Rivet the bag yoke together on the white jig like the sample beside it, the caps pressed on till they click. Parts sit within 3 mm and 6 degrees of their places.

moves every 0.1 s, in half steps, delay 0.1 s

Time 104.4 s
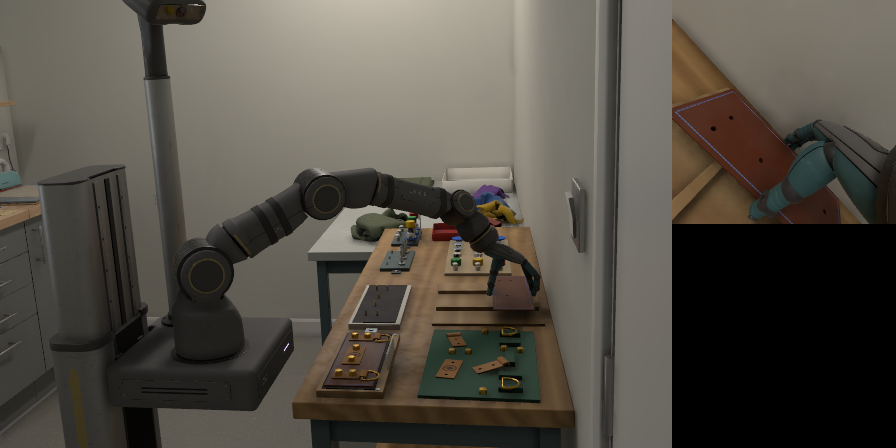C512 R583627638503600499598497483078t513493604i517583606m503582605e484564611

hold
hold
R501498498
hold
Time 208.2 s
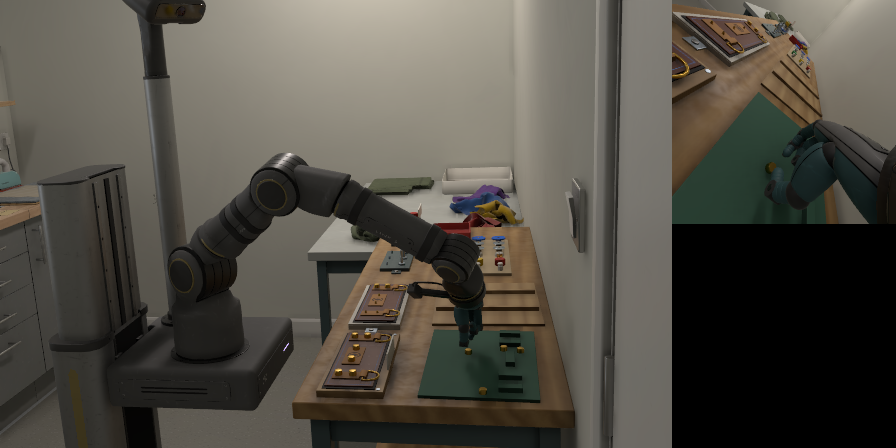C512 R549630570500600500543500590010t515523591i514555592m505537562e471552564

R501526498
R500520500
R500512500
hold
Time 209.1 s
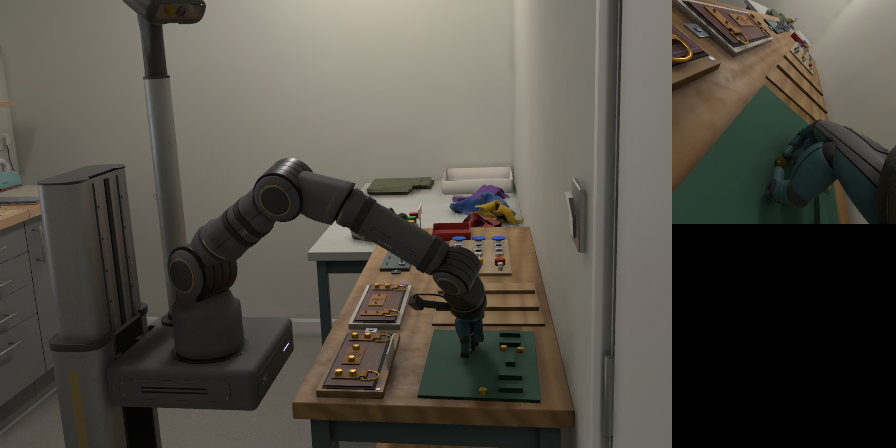C512 R549634570500600500543500590007t515526591i515553592m505537562e472553563

Ri501495500
Rt500499499i500499499
Ri500499499m500500497
Rt501503499i500497499
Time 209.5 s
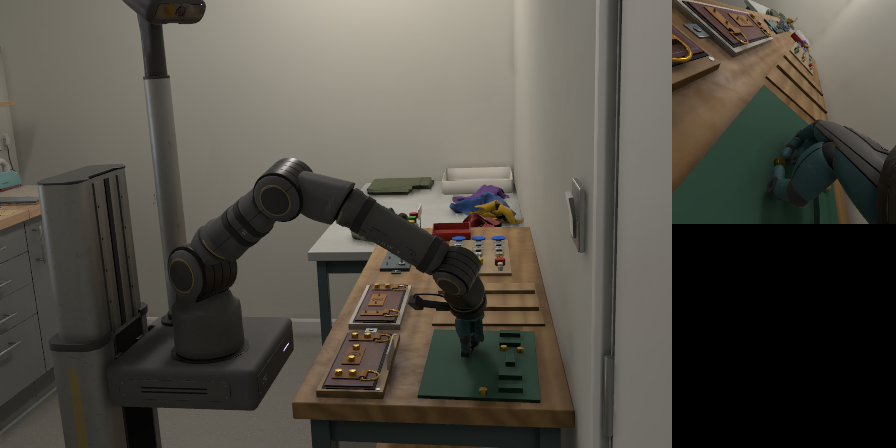C512 R549634570500600500543500590004t514527591i515550592m505537562e472553563

hold
Rm500500497
hold
hold
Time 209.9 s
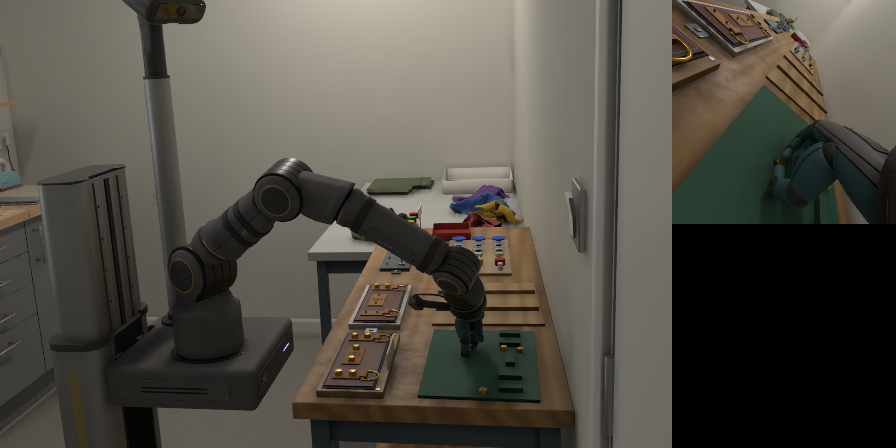C512 R549634570500600500543500590003t515527591i515549592m505537558e472553563

R500496500t500502499
R500492500
R499476502
R496460509
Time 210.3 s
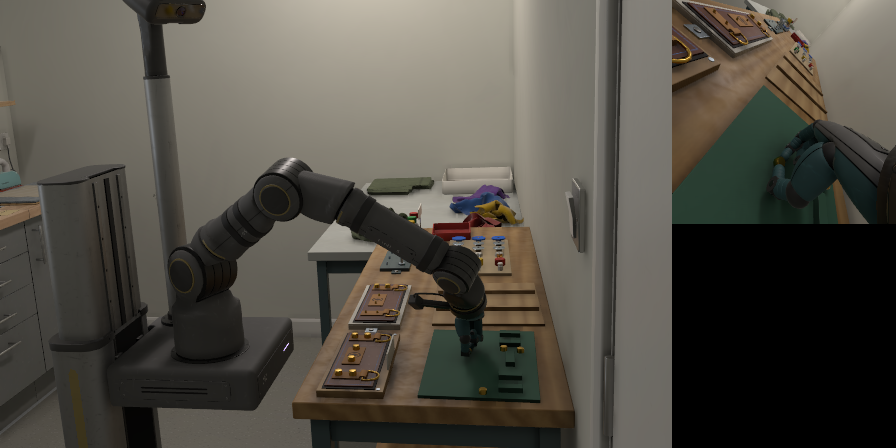C512 R549633570500600500543500590003t515527590i515549592m505537557e472553564

R486442531
R474436556
R460444587
R451462609
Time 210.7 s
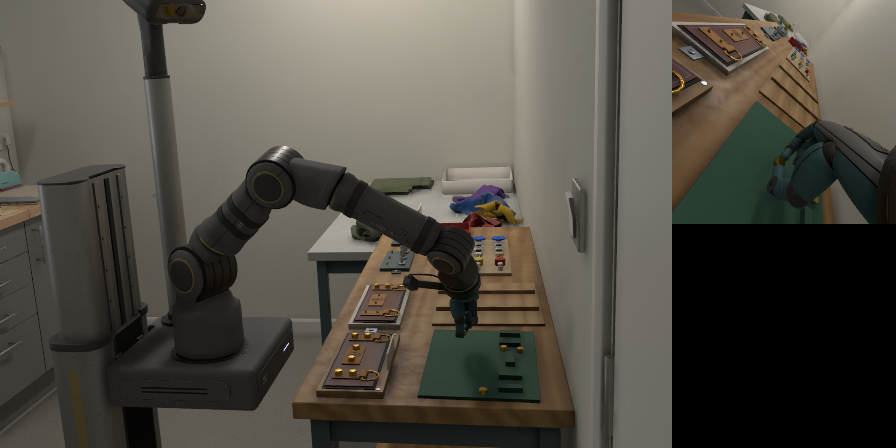C512 R546624577500600500543500590003t515527590i515549592m505537557e467546568

R445480622
R442492628
R441496629
R441498629
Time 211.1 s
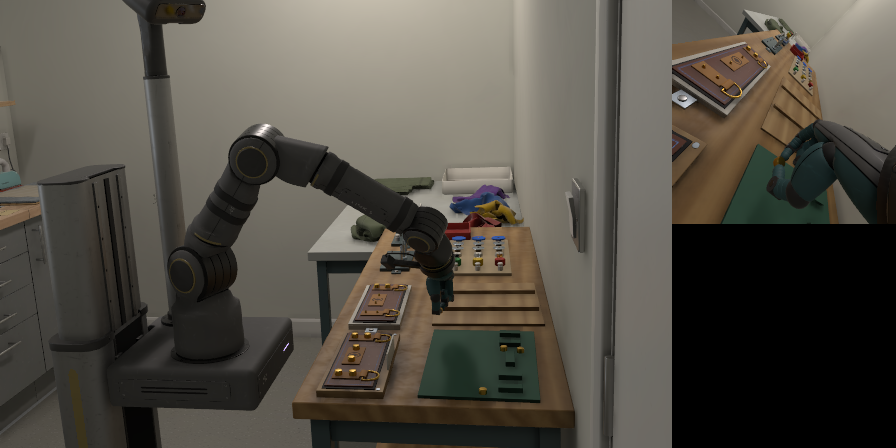C512 R537622597500600500543500590003t515527590i515549592m505537557e459538576

R441500629
R441500629502500501500
R441500629
R441500629
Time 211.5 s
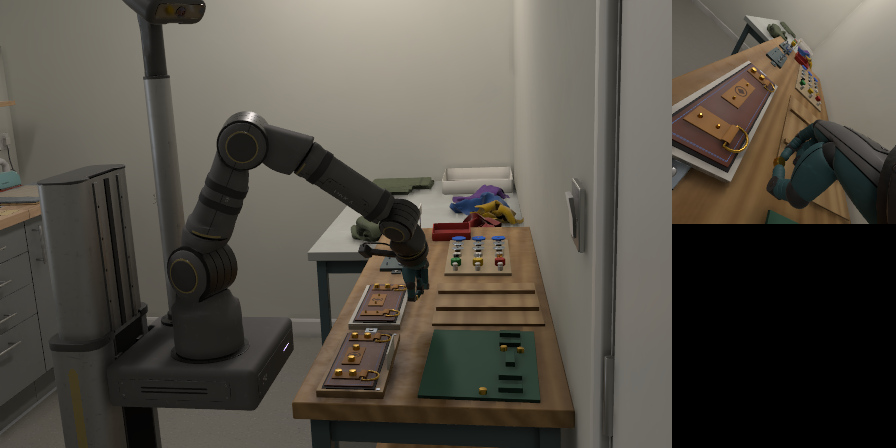C512 R527622618500600500543500590003t515527590i515549592m505537557e453533584

R441500629
R442502628
R446508618
R452514606
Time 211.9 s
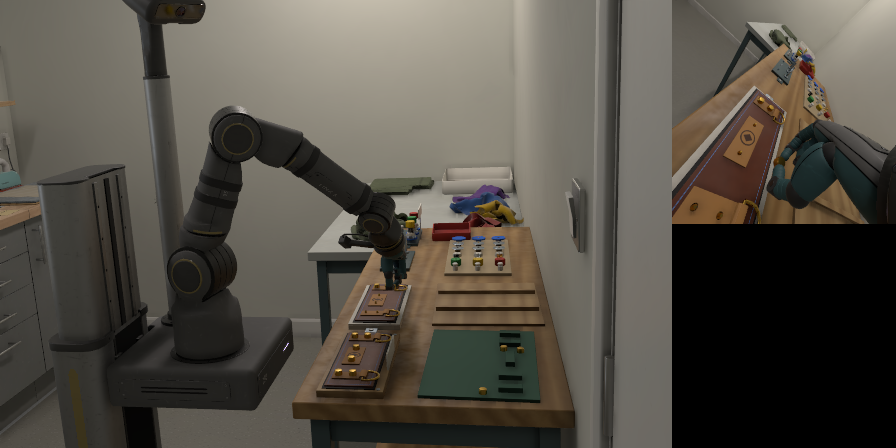C512 R518622638500600500543500590003t515527590i515549592m505537557e449531590

R465524578
R477528551
R488524526
hold
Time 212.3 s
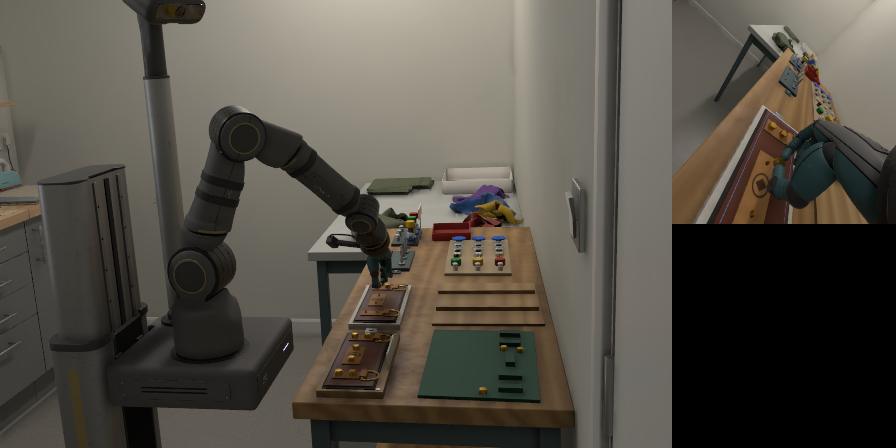C512 R513626649500600500543500590003t515527590i515549592m505537557e451532592

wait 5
R502498496
hold
hold
hold
R503504499
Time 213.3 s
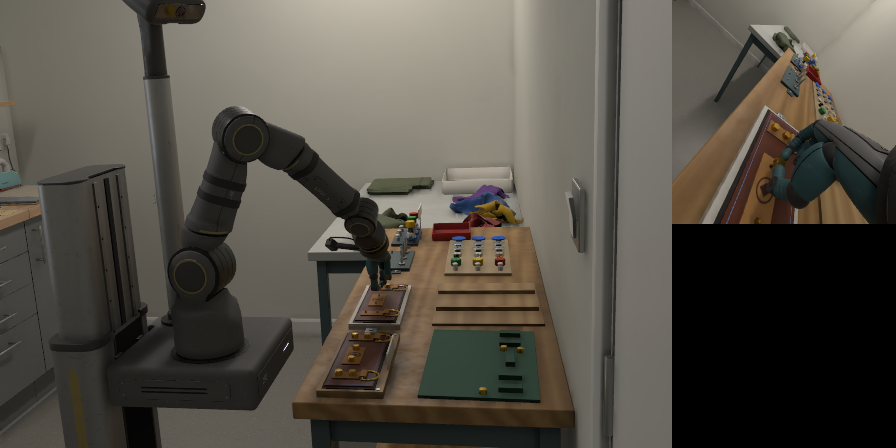C512 R513627649500600500543500590003t515527590i515549592m505537557e452532591

R503508499
R501512498
R501512498
R499510497
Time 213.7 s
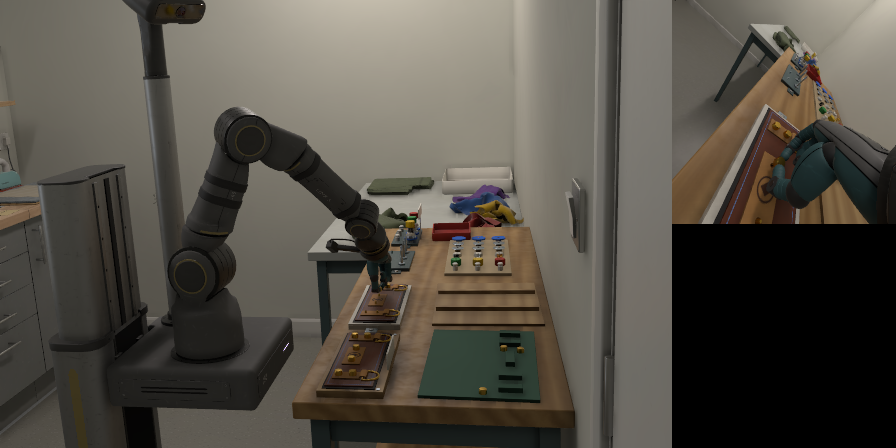C512 R514628649500600500543500590003t515527590i515549592m505537557e453532591

hold
R501504498
R502502501
hold
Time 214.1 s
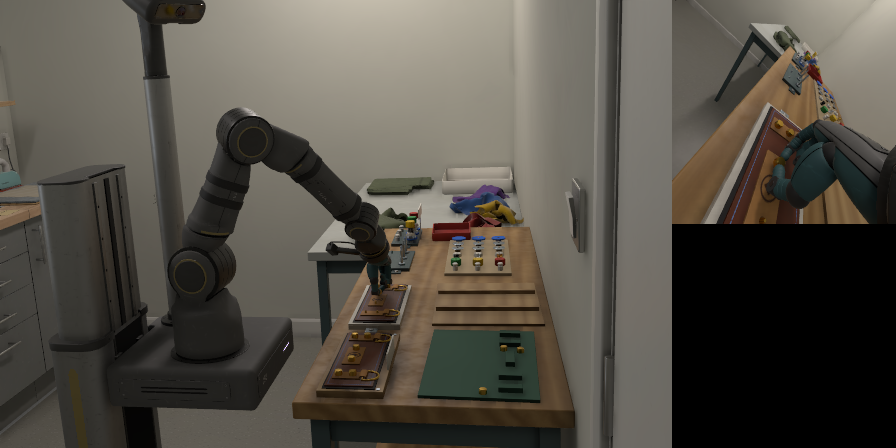C512 R513629649500600500543500590003t515527590i515549592m505537557e454533591

R503500503
R502502501
R501502498
R500504496
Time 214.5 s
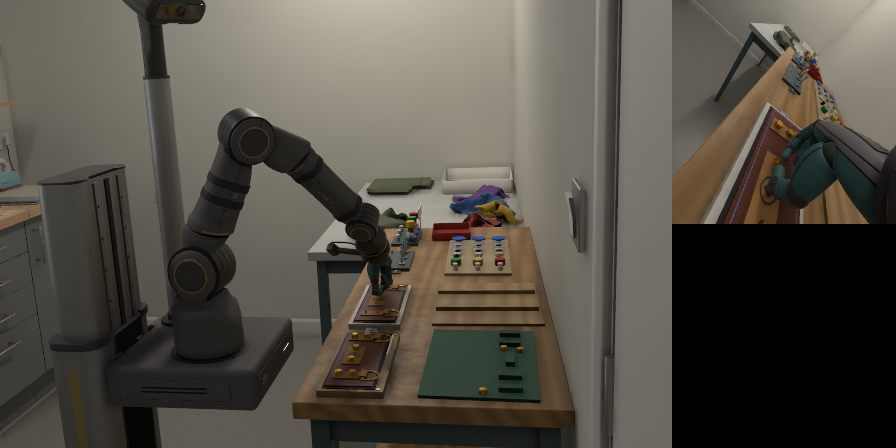C512 R514630649500600500543500590003t515527590i515549592m505537557e455533591

hold
R499502497
hold
hold
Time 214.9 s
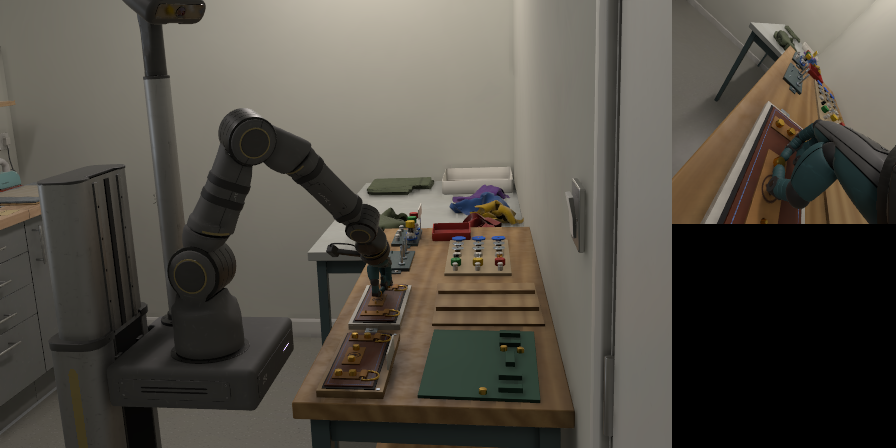C512 R514630649500600500543500590003t515527590i515549592m505537557e455533591

hold
Rt500501500
Ri500499500
Rt500499500i500501500
Rt500499500i500502500
Rt500498500i500502500
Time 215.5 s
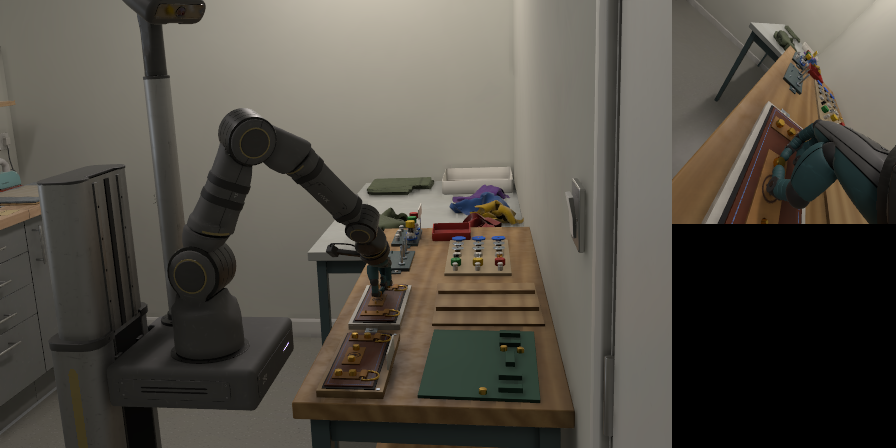C512 R514630649500600500543500590004t515526591i515550592m505537557e455533591

Rt500497500i500503500
Rt500497500
Rt500499500i499503500m500500502
Rm500500504
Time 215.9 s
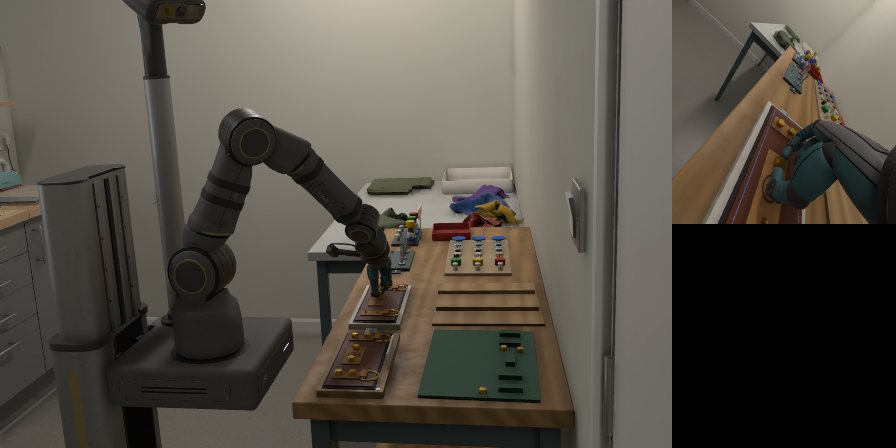C512 R514630649500600500543500590009t515523591i515553592m505537558e455533591

hold
Rm500500503
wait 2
R501494498
R500486500
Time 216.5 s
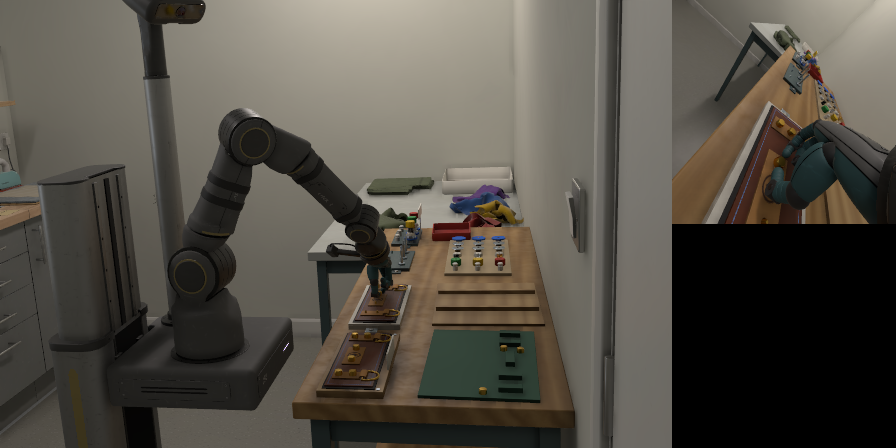C512 R514630649500600500543500590009t514524591i514554592m505537562e455533591

R498482499
R498480499
R498486499
hold
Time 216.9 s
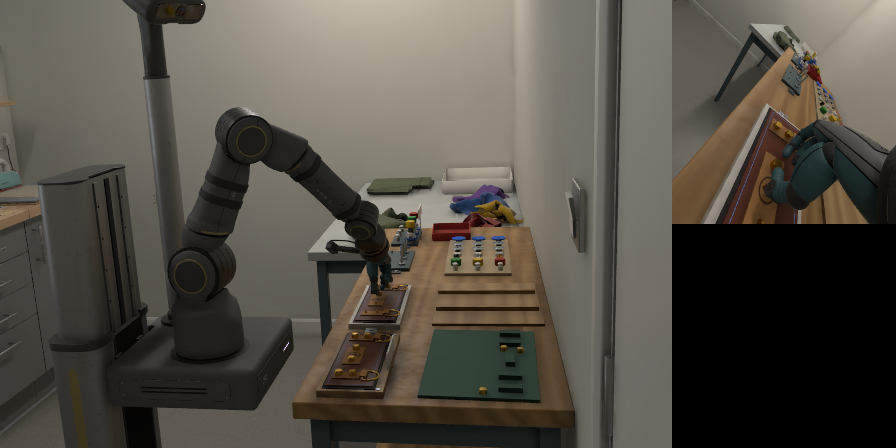C512 R513628649500600500543500590009t514524591i514554592m505537562e452532591

hold
Rt500503500i500496500
Rt500505500i501494500
hold
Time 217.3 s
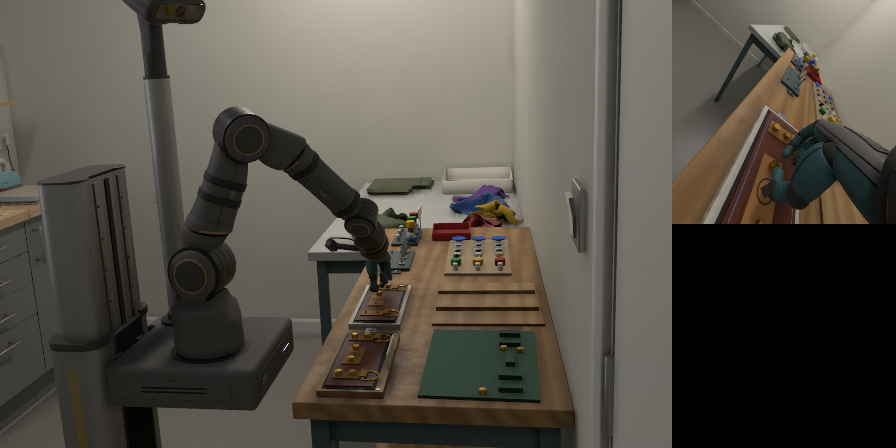C512 R513627649500600500543500590008t515524591i515554592m505537562e452532591

Ri501494499
Ri501494500
Rt500501500i500495500
Rt500503500i500496500
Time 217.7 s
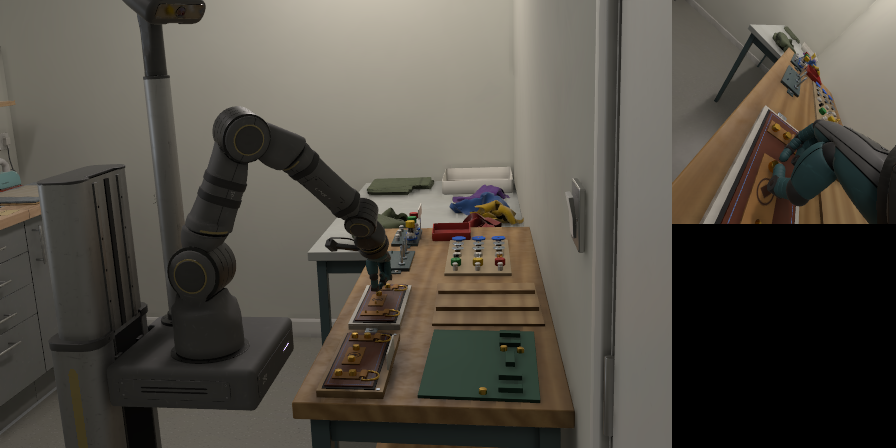C512 R513627649500600500543500590000t515529591i516546592m505537562e452532591

Rt500504500i500497499
Rt500505500
R501504498t500505500
R501510498t500505500
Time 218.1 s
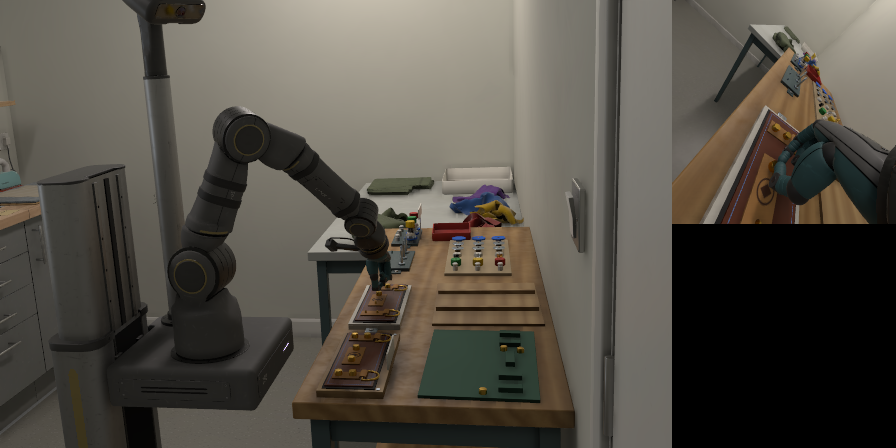C512 R513627649500600500543500590000t515532591i516543592m505537562e452532591

R501516498t501502498i501497498m500500499
R499520497m500500498
R499522497t501507495i502492495m500500497
R499524497t503519487i504483486
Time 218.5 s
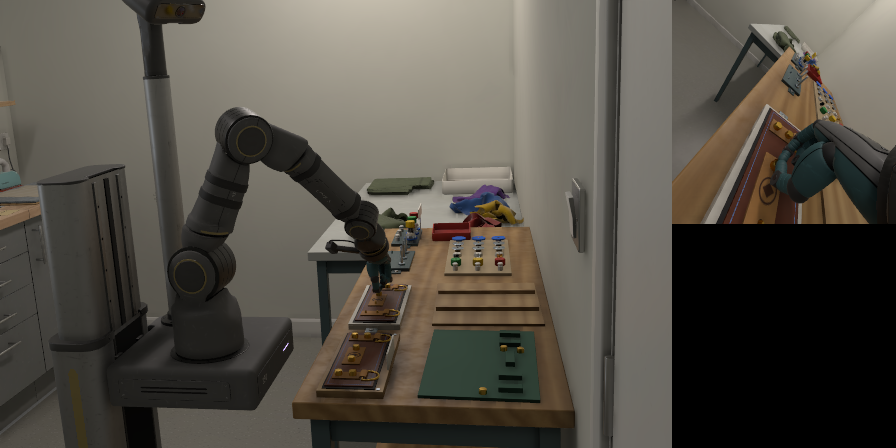C512 R513629649500600501543499590000t515534590i517542590m505537560e454533591

R501528498t506527477i506476476m500500497
R501530498t507529475i507475475
Ri507475475m500500497
hold
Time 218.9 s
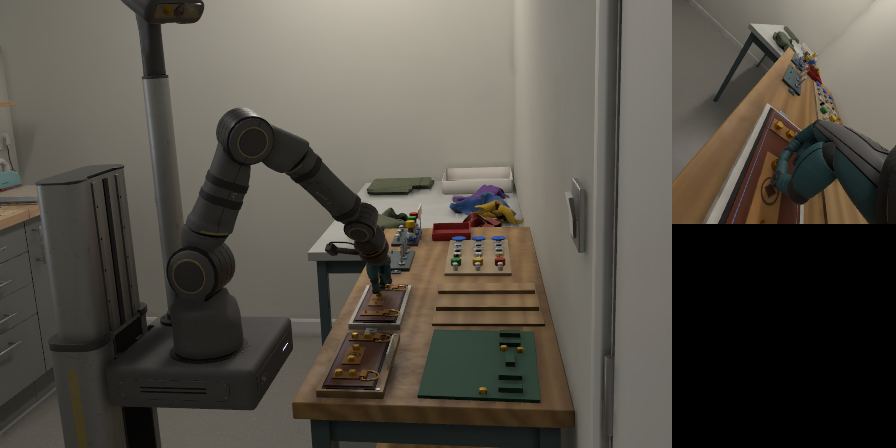C512 R513629649501600501543499590000t515535589i516542590m505537557e455533591

Rm500500498
Rm500500498
Rm500500498
hold
R499520497t506525479i506477479
R499504497t503513491i503489491m500500503
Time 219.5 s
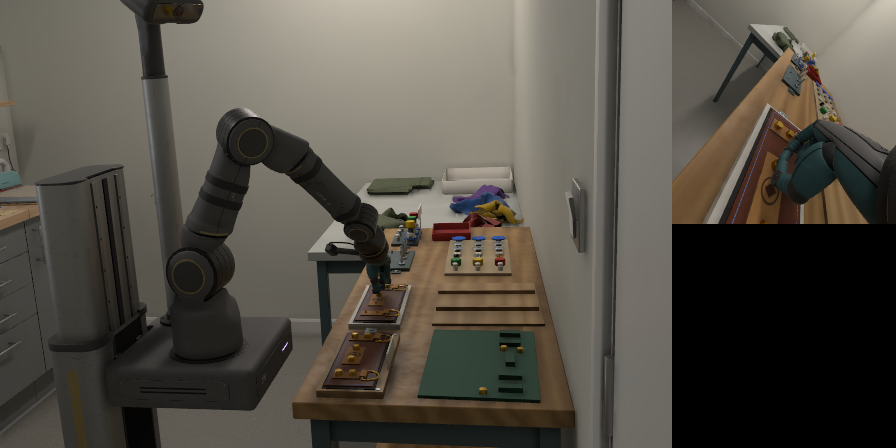C512 R513629649501600501543499590000t515535589i516542590m505537554e455533591

R501486492t500496500i499506500m500500507
R505468480497500501500t500489503i498513502m500500507
R511456461498504499500
R516456439500508500500t500492502
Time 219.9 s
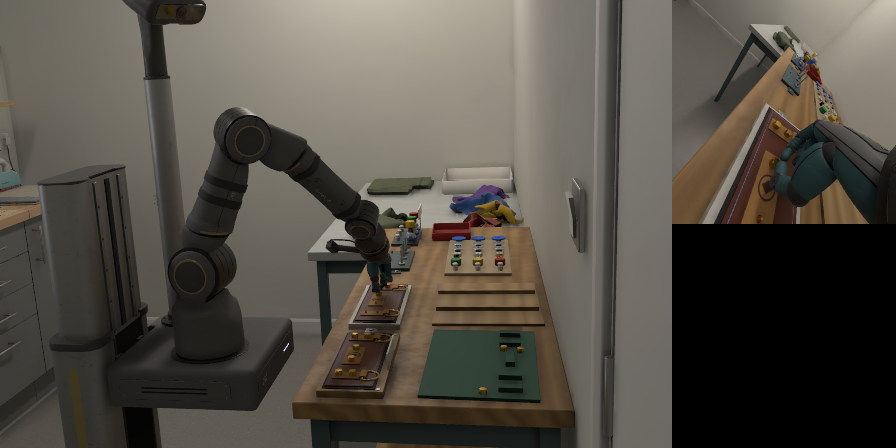C512 R514626647500600500543500590005t515527591i515552591m506537561e451532591

R519468429500518500500m500500502
R519482429500530500500
R520490428500542500500
R523496416500548500500
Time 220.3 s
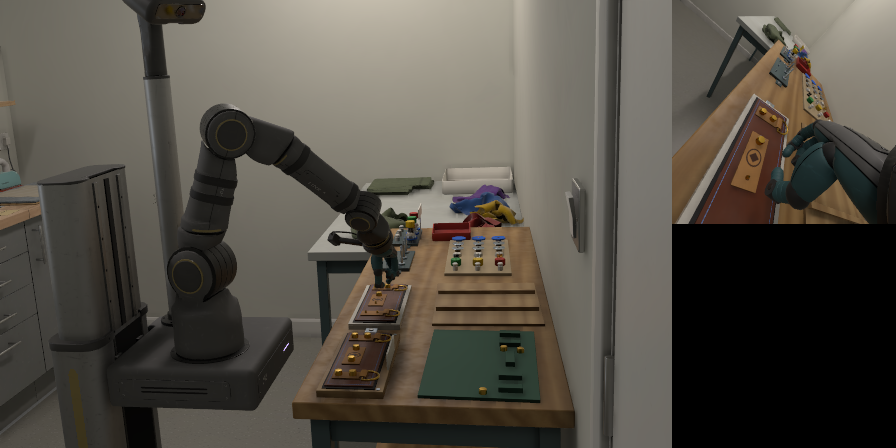C512 R517622636500600500555500583009t515524591i514555592m506536563e445530591

R528498399500550500500
R532500385500550500500
R533500379500550500500
R534500377500548500500
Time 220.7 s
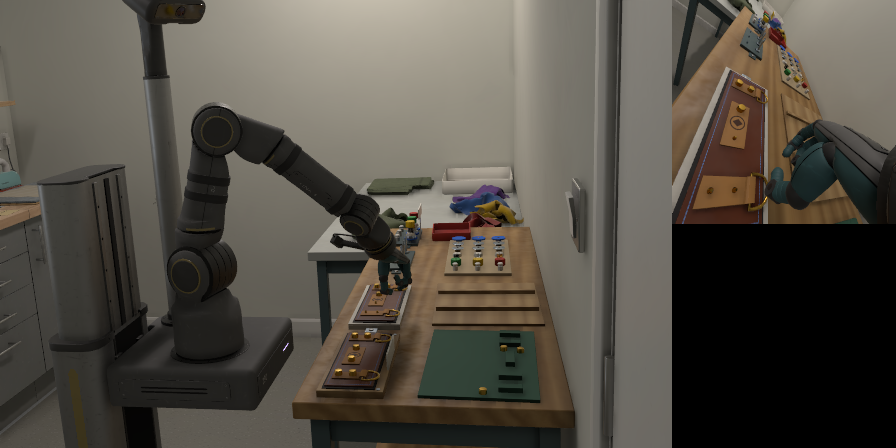C512 R521622620500600500576500565009t515524591i514555592m506537563e441529591

R535500375500550500500
R532500376500550500500
R532500376499550502500
R532500376498548499500
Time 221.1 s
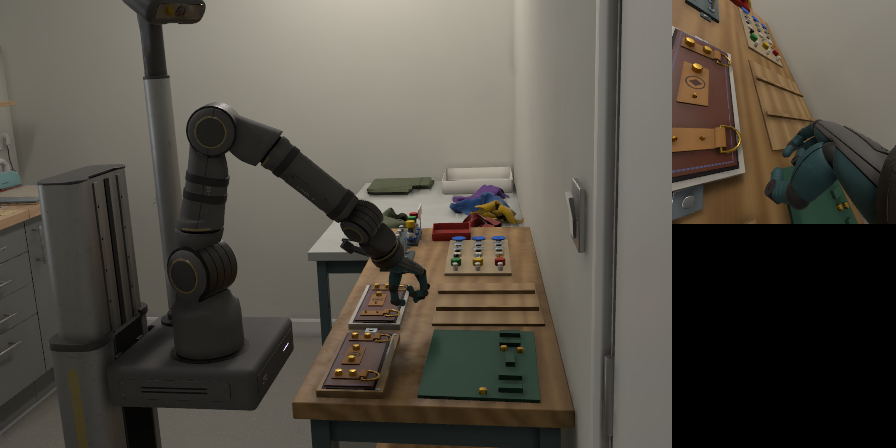C512 R527622601500600501591500542009t515524591i514555592m506537563e441529589

R534500377498548499500
R534502377500550500500
R534500377500550500500
R534500377500550500500
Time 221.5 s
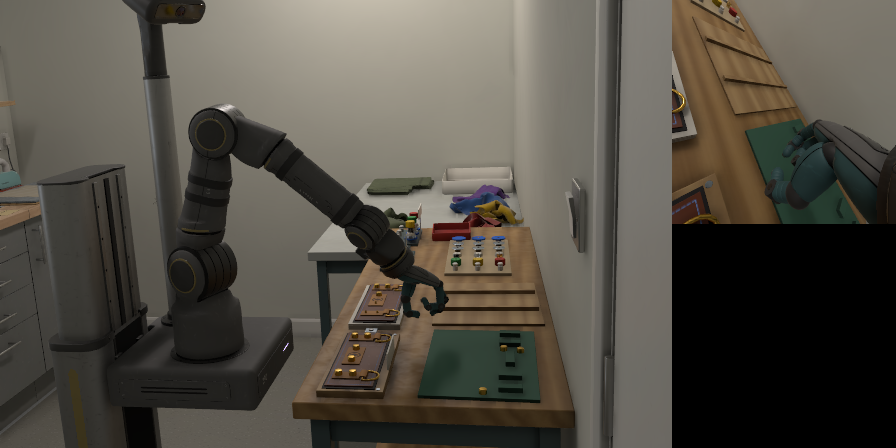C512 R532622581500600501599500517009t515524591i514555592m506537563e444530586

R534500377498550499500
R534500377498550499500
R534500377498550499500
R534500377500548500500
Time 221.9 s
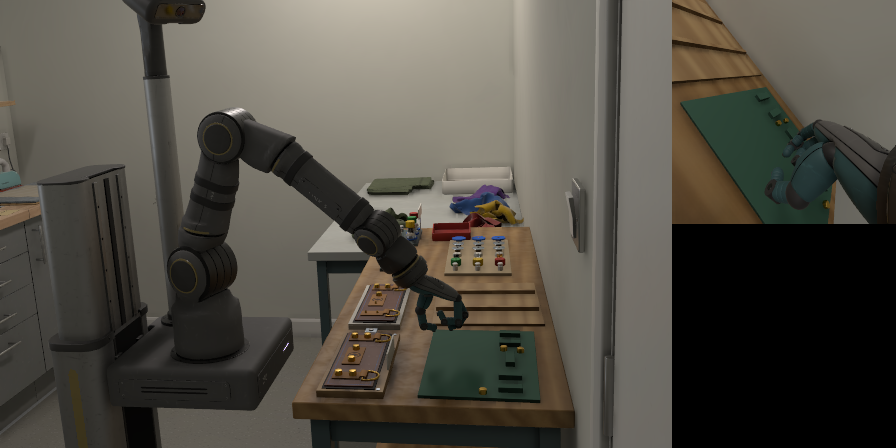C512 R538622562500600500599500490009t515524591i514555592m506537563e449532582

R532500381500548500500
R531500389500550500500
R526500404498550499500
R521502424498550499500
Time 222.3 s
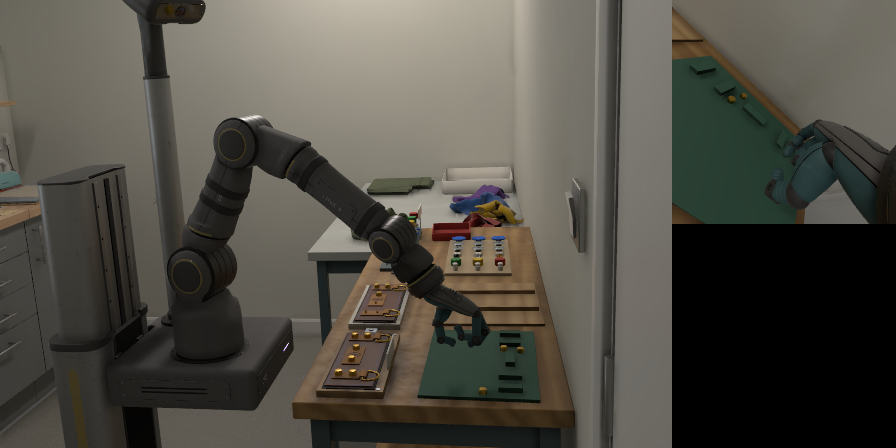C512 R543622544500600501593501463009t515524591i514555592m506537563e457535581

R520506432498542499500
R520514428498530499500
R520524428
R516534441500508500500
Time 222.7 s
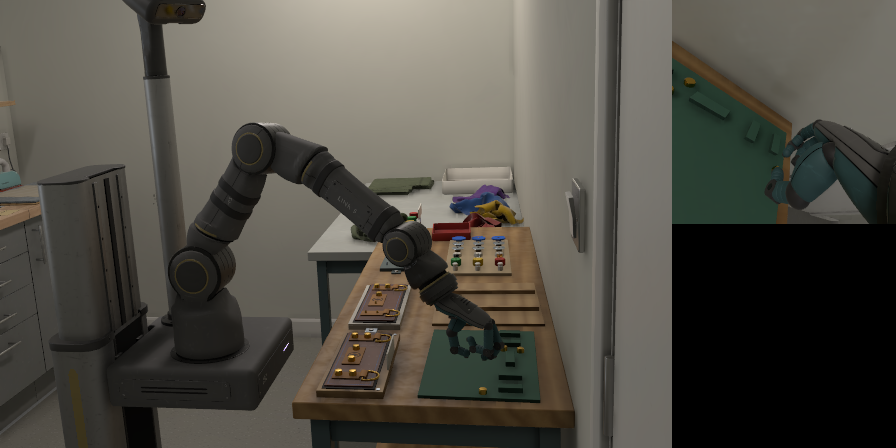C512 R546624533500600500584500446009t515524591i514555592m506537563e464539581

R510532463
R506522483
hold
R499504497
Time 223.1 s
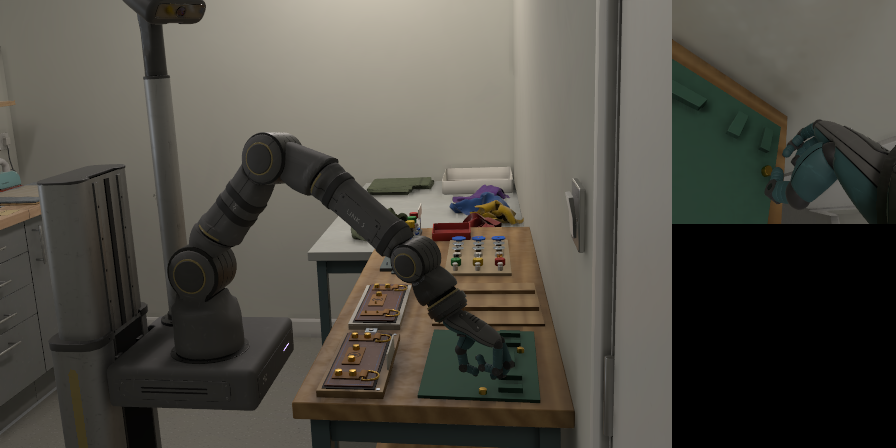C512 R547628528500600500584500445009t515524591i514555592m506537563e467542578

hold
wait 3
R499500502
hold
hold
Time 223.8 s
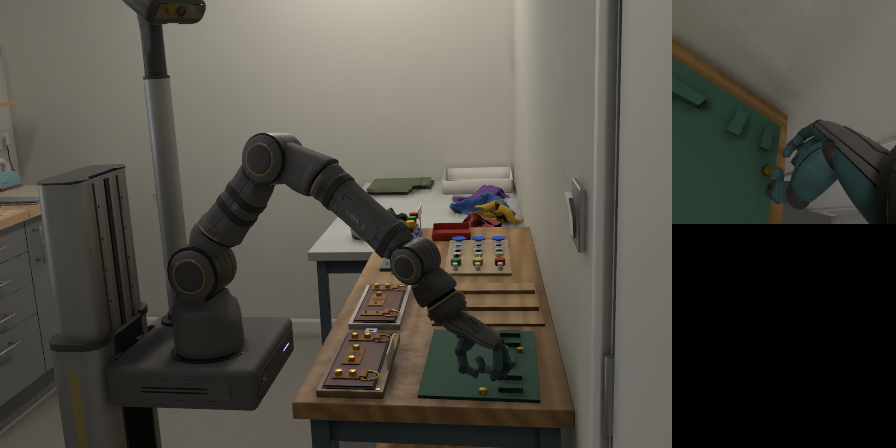C512 R547628528500600500584500445009t515524591i514555592m506537563e467542578

hold
hold
R500510500
R499520502
R497530501
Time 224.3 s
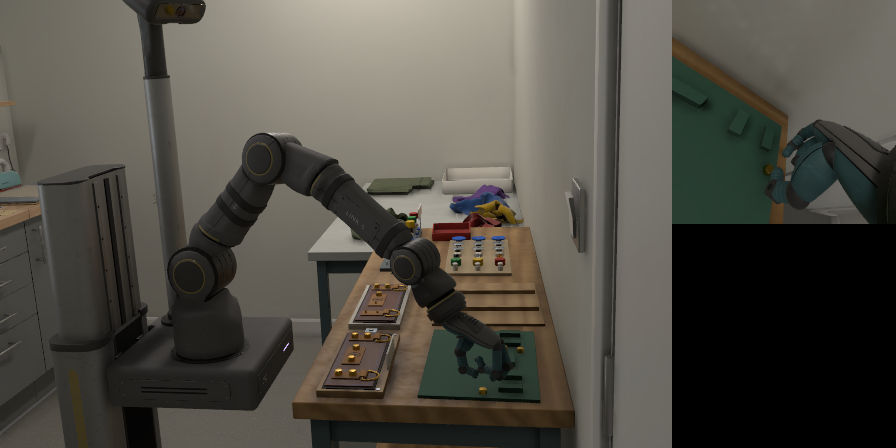C512 R547629528500600500584500445009t515524591i514555592m506537563e467542578

R497530501
R500526500
R500520500
hold
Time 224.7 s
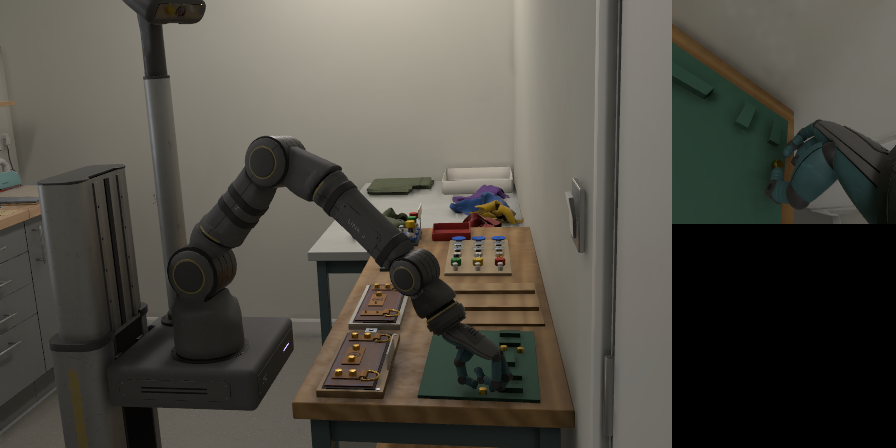C512 R547634529500600500584500445009t515524591i514555592m506537563e469544577

hold
hold
Rt500503499i500497500
Rt500505499i501495500
Rt500505500
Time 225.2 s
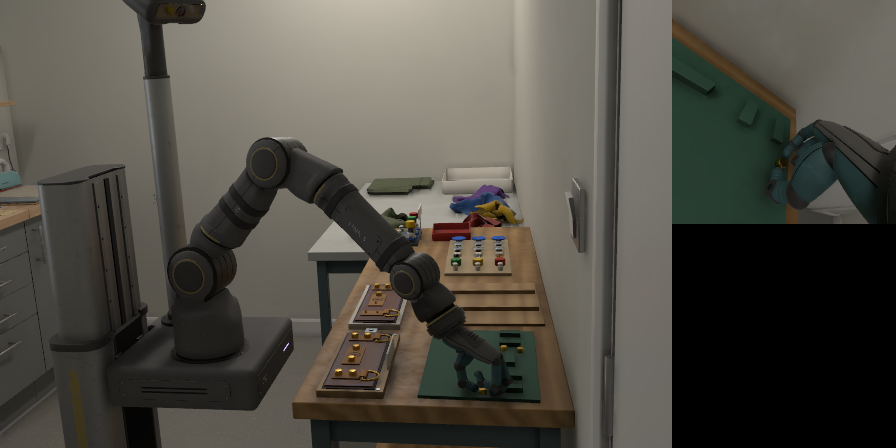C512 R547634529500600500584500445007t515525590i515554592m506537563e469544576

Rt500503500i501495500
Rt500498500i500499500
Rt500499499i500498499m500500499
Rm500500497
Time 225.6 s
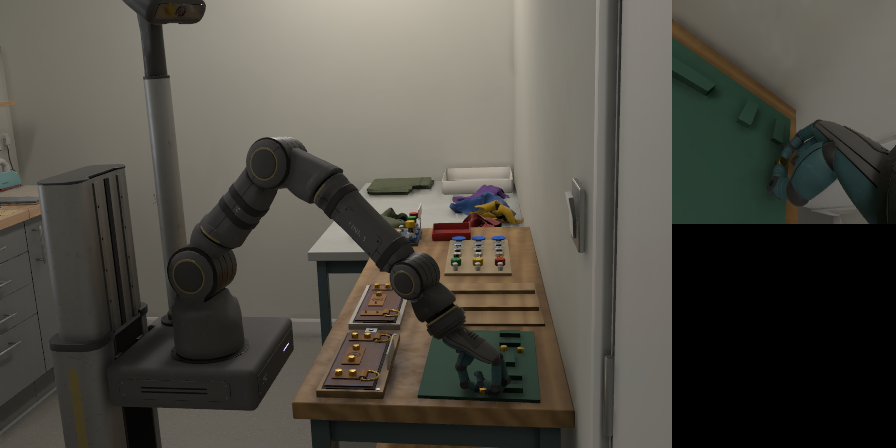C512 R547634529500600500584500445003t515527591i515550592m506537563e469544576

Rt500502499i500497499
Rt500503499m500500497
Rm500500497
hold
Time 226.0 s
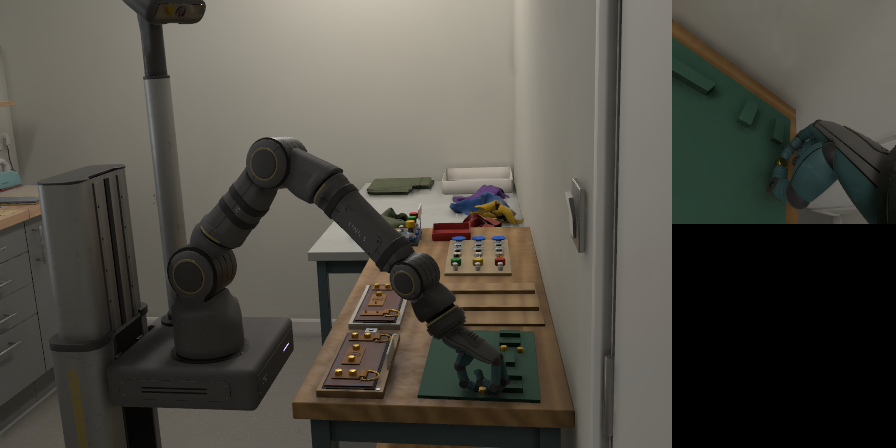C512 R547634529500600500584500445003t515527590i515549591m506537560e469544576

hold
R501498498
R500492500m500500499
R499476502
R497456512
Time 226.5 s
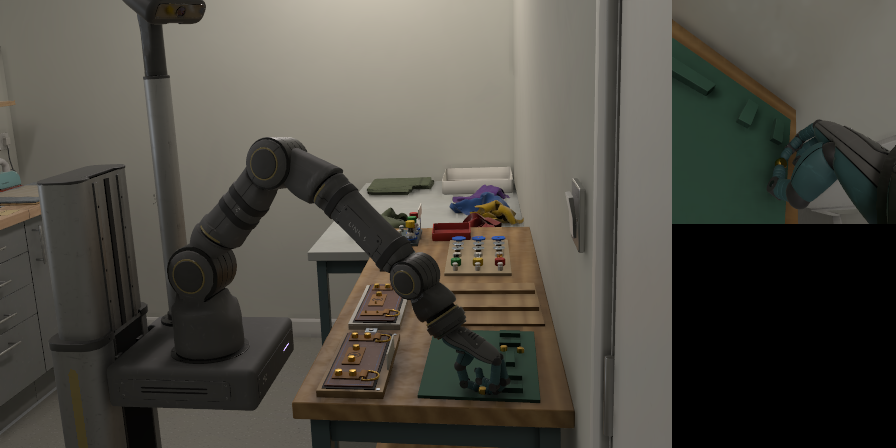C512 R547634529500600500584500445003t514527590i515549592m506537557e468543577

R489440534
R478434563501500503500
R469446593504502506500
R461464616508504512500
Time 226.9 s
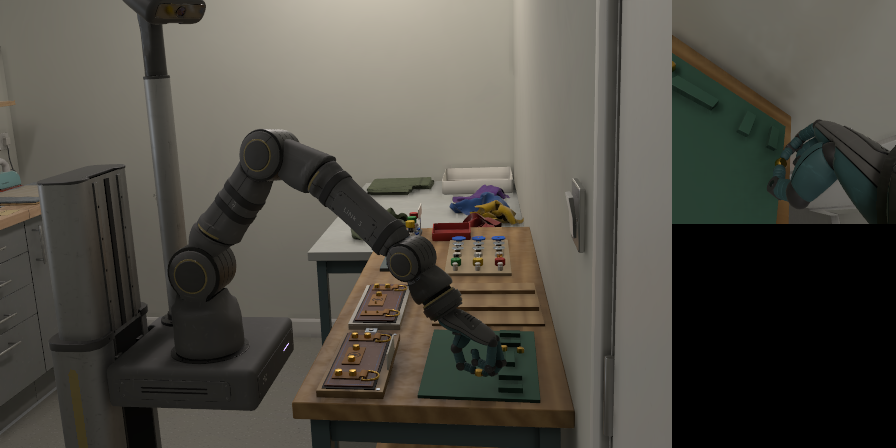C512 R545625535500600500584501445003t514527590i515549592m506537557e463538584

R458482630509506513500
R456492636509506513500
R455498638508506512500
R453500637508506512500
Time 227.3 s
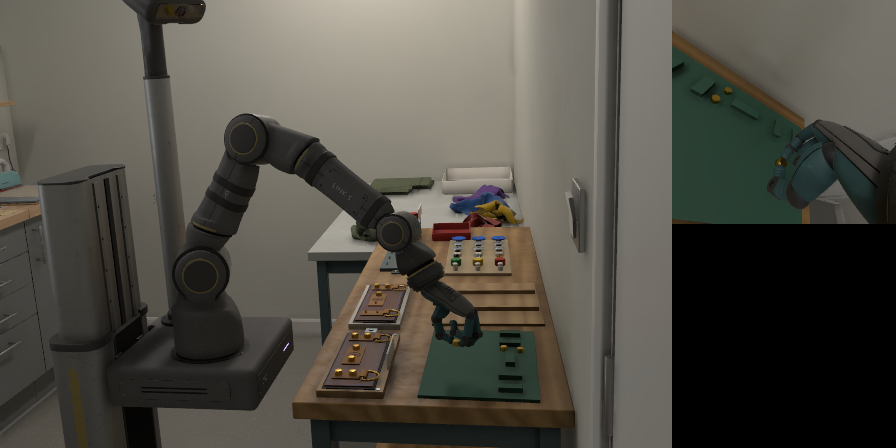C512 R538622555494600505582508443003t514527590i515549592m506537557e455533594

R453500637508504512500
R455500638508504510500
R454500640504504506500
R453500639500506500500
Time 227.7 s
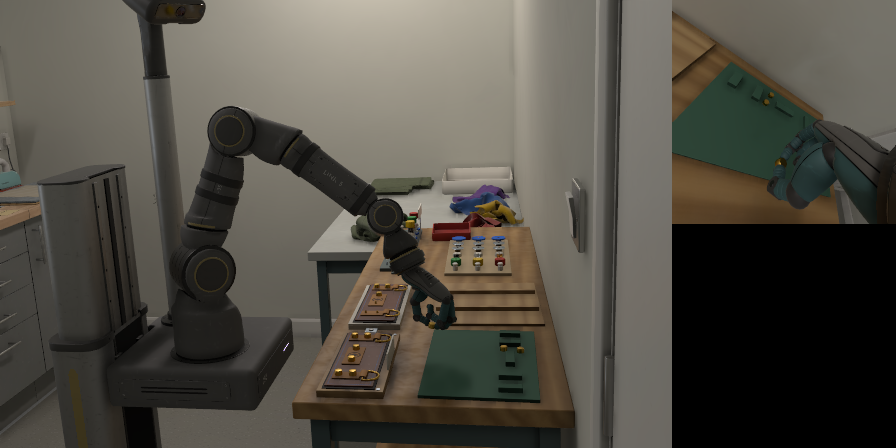C512 R531622574488599508580514442003t514527590i515549592m506537557e448531597

R452500641496506494500
R451500638495506491500
R453498639493506490500
R453498639493506490500
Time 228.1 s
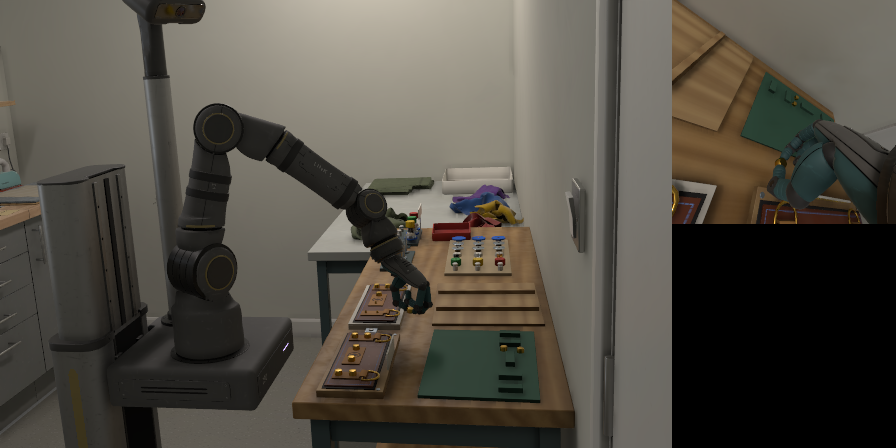C512 R523622596490599507578512439003t514527590i515549592m506537557e441529598

R453500639493506490500
R453502639492506490500
R454508631493504490500
R461516616493504490500
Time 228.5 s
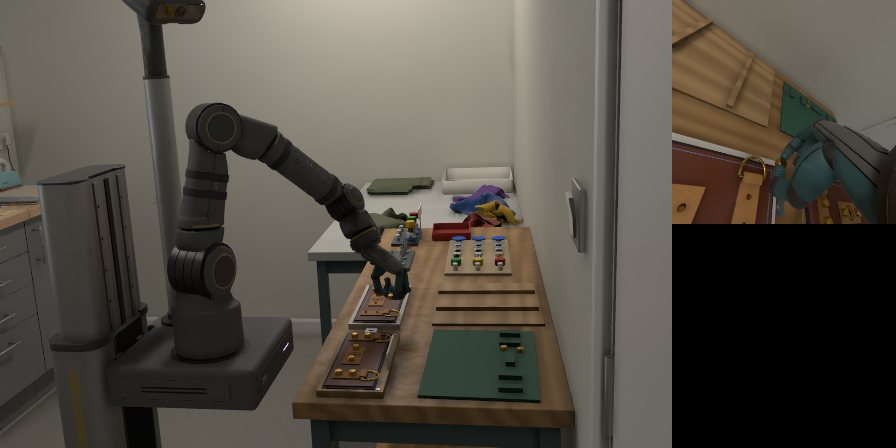C512 R515622621497600502577504436003t514527590i515549592m506537557e439529603

R470524585
R481530557
R489524528
hold
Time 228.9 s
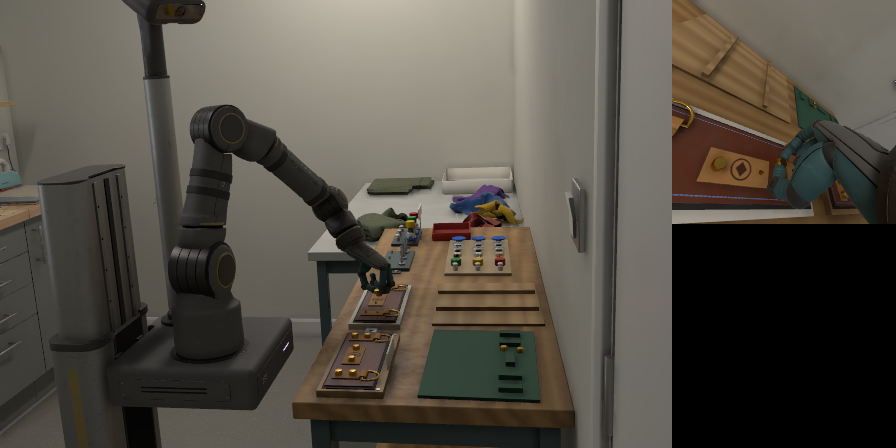C512 R510626635500600500576500435003t514527590i515549592m506537557e440531611

hold
hold
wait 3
R502500496
hold
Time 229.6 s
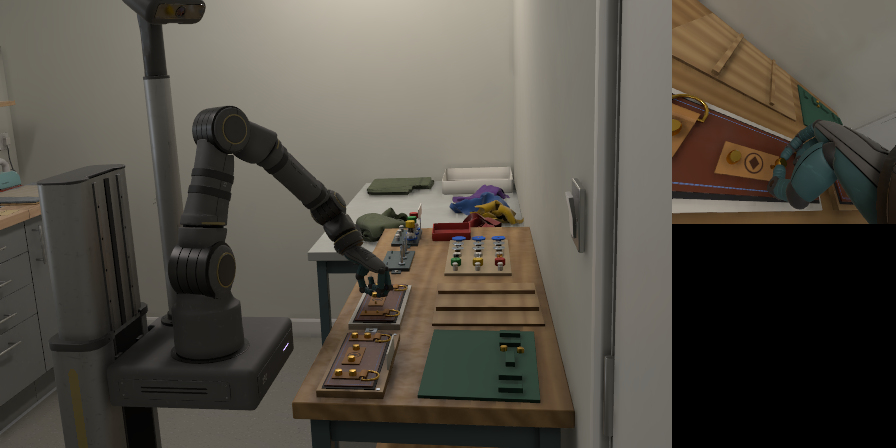C512 R510627636500600500576500435003t514527590i515549592m506537557e440532611

hold
R502504496
R500508496499502502500
R499510497
R499512497
R500510500500500500500
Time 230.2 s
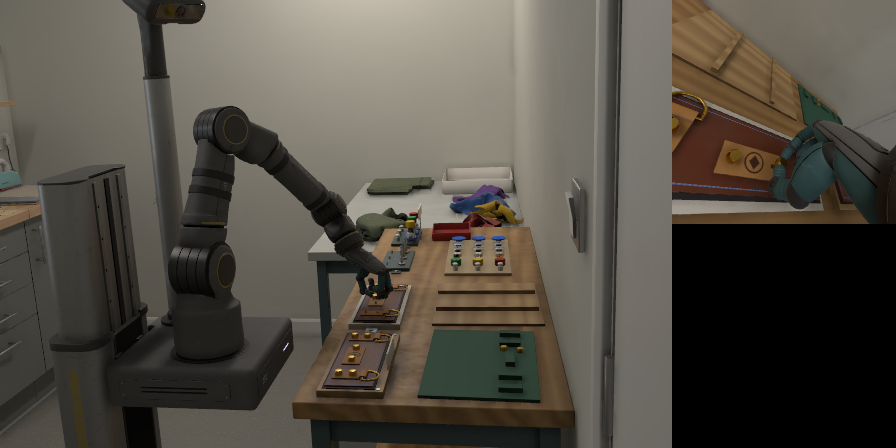C512 R510628636499600500576500435003t514527590i515549592m506537557e441532612

hold
R503504499
R503502497
R504500495
